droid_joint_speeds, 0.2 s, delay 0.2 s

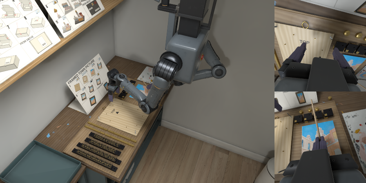R joints -51 -3 -22 121 22 -19 -14, 272 -132 90, 75 0 -66, 0 -100 -1, 5. L joints 10 -2 -23 91 9 -101 14, 463 91 103, 0 0 -100, 0 -100 0, 94. Torso joints 557. Base. Camera -240 1229 1370, 30 -67 -68, -90 -43 2

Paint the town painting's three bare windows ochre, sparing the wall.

[0.03, 0.00, 0.01, -0.04, -0.01, 0.01, 0.02, 1.00, 0.01, 0.00, 0.00, -0.01, 0.00, 0.00, 0.00, 0.00, 0.000, 0.000, 0.000, 0.00]
